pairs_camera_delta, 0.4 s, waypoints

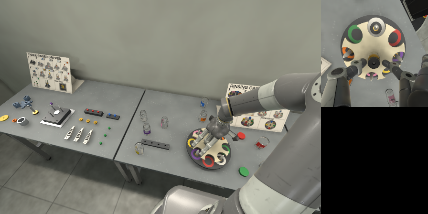R 295 187 805, -2 67 74, -83 40 -39, 43, tips 0 -34 175, 30 125 157, 0 32 178, -30 122 159. Base. Camera 855, 0 -67 -75

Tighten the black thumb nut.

position x=+0 y=+1 z=+2 rotation rx=+0.0 ry=-0.1 rz=+0.0 grip=-1 thumb thumb_x=+0 thumb_y=+0 thumb_z=+0 index index_x=+0 index_y=+0 index_z=+0 middle middle_x=+0 middle_y=+1 middle_z=+0 ring ring_x=+0 ring_y=+4 ring_z=-3 | base forward=+0 left=+0 turn_left=+0.0
